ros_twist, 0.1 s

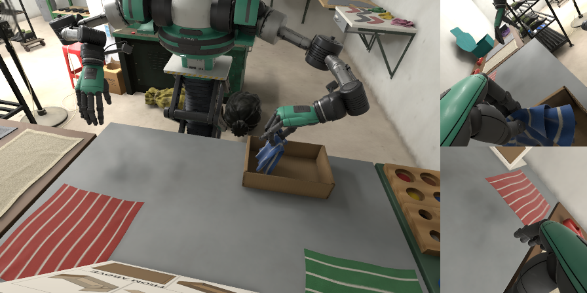R 458 -195 922, 0 -1 -100, 97 26 0, 96, tips 15 -13 123, 21 106 124, 4 106 125, -13 107 122, -27 102 104. L 489 343 937, 1 -31 -95, -1 95 -31, 1, tips 16 -35 125, 23 -52 126, 4 -50 125, -12 -47 122, -28 -88 110. Base. Camera 1057 269 1357, -76 -10 -65, -18 98 5

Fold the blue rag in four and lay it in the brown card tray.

right_twist: {linear: {x: 0.000, y: 0.000, z: 0.000}, angular: {x: 0.00, y: 0.00, z: 0.00}}
right_gripper: {position: 0.096}
right_thumb: {thumb_x: 0.000, thumb_y: 0.000, thumb_z: 0.000}
right_index: {index_x: 0.000, index_y: 0.000, index_z: 0.000}
right_middle: {middle_x: 0.000, middle_y: 0.000, middle_z: 0.000}
right_ring: {ring_x: 0.000, ring_y: 0.000, ring_z: 0.000}
right_little: {little_x: 0.000, little_y: 0.000, little_z: 0.000}
left_twist: {linear: {x: 0.004, y: 0.022, z: -0.049}, angular: {x: 0.00, y: 0.00, z: 0.00}}
left_gripper: {position: 0.000}
left_thumb: {thumb_x: 0.000, thumb_y: 0.000, thumb_z: 0.000}
left_index: {index_x: 0.000, index_y: 0.000, index_z: 0.000}
left_middle: {middle_x: 0.000, middle_y: 0.000, middle_z: 0.000}
left_ring: {ring_x: 0.000, ring_y: 0.000, ring_z: 0.000}
left_little: {little_x: 0.000, little_y: 0.000, little_z: 0.000}
cmd_vel: {linear: {x: 0.000, y: 0.000}, angular: {z: 0.00}}
